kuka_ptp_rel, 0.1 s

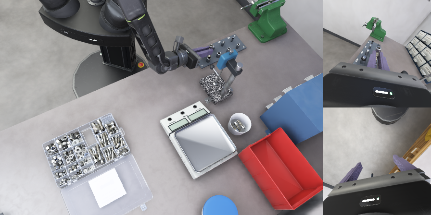R joints -20 29 -37 72 -3 80 -13, 560 -325 180, 0 0 -100, 0 100 0, 110. L joints -17 35 -66 131 -70 62 -11, 128 588 81, -70 66 -28, 63 75 21, 11. Torso joints 565. Camera 837 533 925, -41 -7 -91, -28 96 5

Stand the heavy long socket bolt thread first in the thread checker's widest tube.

L: PTP_REL {A1 0.33, A2 0.28, A3 0.27, A4 -0.31, A5 0.16, A6 -0.10, A7 -0.06}
L: GRIP(7.3)
